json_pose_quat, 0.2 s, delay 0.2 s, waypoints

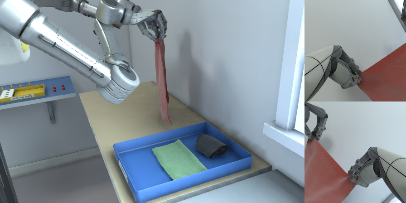R 625 11 412, 50 -2 -87, 87 -5 50, 0, tips 17 40 135, 29 54 136, 9 56 138, -11 51 132. L 729 200 410, 41 -28 -87, -72 49 -50, 1, tips 16 -35 134, 25 -51 135, 5 -52 136, -11 -51 131. Base. Camera 198 -1016 571, 32 87 -37, 93 -37 -6
{"right": {"position": [0.625, 0.011, 0.412], "rotation": [0.186, 0.702, 0.664, 0.178], "gripper": 0.000, "thumb": [0.017, 0.040, 0.135], "index": [0.029, 0.054, 0.136], "middle": [0.009, 0.056, 0.138], "ring": [-0.011, 0.051, 0.132]}, "left": {"position": [0.729, 0.200, 0.410], "rotation": [0.122, -0.453, 0.853, -0.229], "gripper": 0.001, "thumb": [0.016, -0.035, 0.134], "index": [0.025, -0.051, 0.135], "middle": [0.005, -0.052, 0.136], "ring": [-0.011, -0.051, 0.131]}, "base": [0.000, 0.000, 0.000]}

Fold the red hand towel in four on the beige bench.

{"right": {"position": [0.624, 0.011, 0.413], "rotation": [0.184, 0.702, 0.666, 0.175], "thumb": [0.020, 0.070, 0.122], "index": [0.021, 0.038, 0.128], "middle": [0.006, 0.043, 0.131]}, "left": {"position": [0.729, 0.201, 0.410], "rotation": [0.118, -0.453, 0.854, -0.227], "gripper": 0.000, "thumb": [0.019, -0.063, 0.123], "index": [0.020, -0.036, 0.128], "middle": [0.005, -0.042, 0.131]}}
